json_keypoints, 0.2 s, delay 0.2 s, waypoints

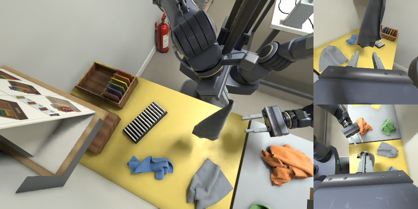R 484 13 405, 0 59 -81, 100 0 0, 2. L 435 162 210, 44 -84 -31, -88 -47 5, 41. Base. Camera 740 -70 801, -36 -21 -91, -43 90 -4
{"right": {"points": [484.1, -57.7, 502.0, 473.1, 12.7, 404.8, 495.0, 12.6, 404.7]}, "left": {"points": [383.1, 263.0, 247.8, 408.8, 147.5, 211.7, 462.1, 176.0, 208.9]}, "base": [0.0, 0.0, 0.000]}

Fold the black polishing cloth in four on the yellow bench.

{"right": {"points": [491.5, -55.0, 505.5, 482.2, 20.6, 412.2, 502.2, 20.4, 412.2]}, "left": {"points": [397.8, 272.4, 211.1, 411.4, 150.0, 198.7, 468.0, 171.4, 197.7]}, "base": [0.1, 0.8, -0.001]}
